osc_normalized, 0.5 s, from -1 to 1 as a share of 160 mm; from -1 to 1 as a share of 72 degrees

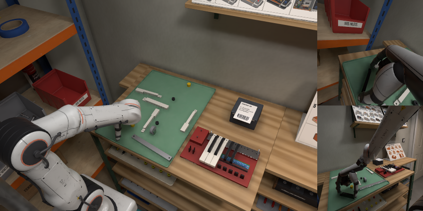R 427 142 919, -12 23 -96, 78 63 5, 66, tips 21 7 177, 21 126 178, 9 62 105, -14 57 94, -30 55 84. Base. Camera -86 -450 1801, 58 38 -71, 47 -88 -9

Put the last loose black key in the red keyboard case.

[-0.001, 0.000, -0.045, 0.000, 0.000, 0.000, 0.04, 0.000, 0.000, 0.000, 0.000, 0.000, 0.000, 0.000, 0.000, 0.000, 0.000, 0.000, 0.000, 0.000, 0.000, 0.000, 0.000, 0.000, 0.000]
